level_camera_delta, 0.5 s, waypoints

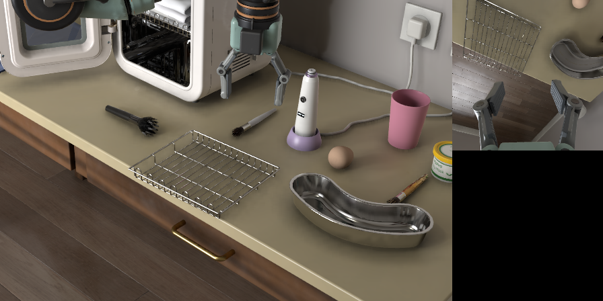R 64 570 1066, 1 100 0, 98 -1 -22, 74. Camera 778, 2 54 84, 100 -4 0

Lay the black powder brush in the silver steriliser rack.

R406540602500450501490
